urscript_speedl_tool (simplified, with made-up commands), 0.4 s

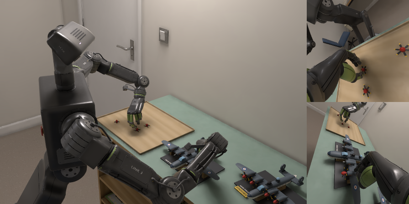R 207 881 1204, -2 99 16, -13 -17 98, 0, tips 21 44 80, 18 48 125, 6 44 74, -10 40 66, -22 38 59. L -82 925 1581, 18 98 -9, 48 -1 88, 25, tips 15 -27 125, 24 -67 125, 7 -67 126, -10 -40 66, -22 -39 59. Base. Camera 969, 0 45 89, 100 -1 0

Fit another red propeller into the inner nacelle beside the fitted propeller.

right: speedl(in_tool([0.000, 0.000, 0.000, 0.00, 0.00, 0.00]), a=5)
right: rq_move(255)
right: set_thumb([0.000, 0.000, 0.000])
right: set_index([0.000, 0.000, 0.000])
right: set_middle([0.000, 0.000, 0.000])
right: set_ring([0.000, 0.000, 0.000])
right: set_little([0.000, 0.000, 0.000])
left: speedl(in_tool([-0.001, 0.002, 0.041, 0.00, 0.00, 0.00]), a=5)
left: rq_move(191)
left: set_thumb([0.000, 0.000, 0.000])
left: set_index([0.000, 0.000, 0.000])
left: set_middle([0.000, 0.000, 0.000])
left: set_ring([0.000, 0.000, 0.000])
left: set_little([0.000, 0.000, 0.000])
set_base([0.000, 0.000, 0.000])
